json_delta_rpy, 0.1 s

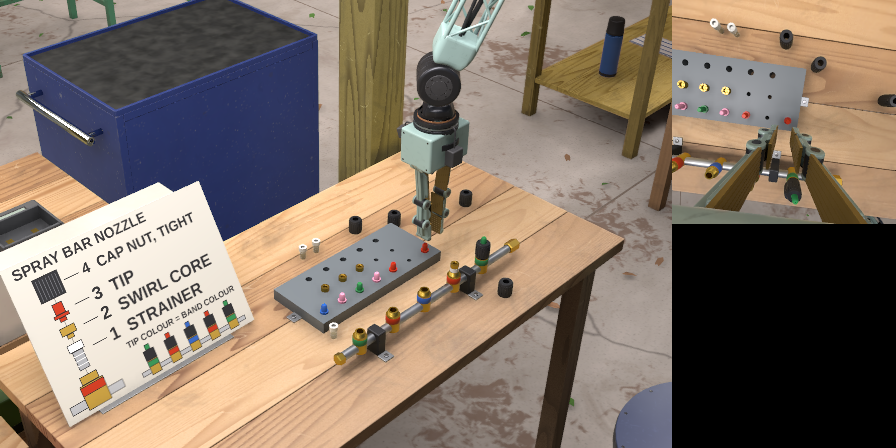R 751 8 105, -1 1 -100, -69 -72 0, 26. Base. Camera 890 1667 1248, 3 -82 -57, -100 -4 0

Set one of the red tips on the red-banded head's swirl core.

{"arm": {"position": {"x": 0.8, "y": -2.7, "z": -5.2}}}
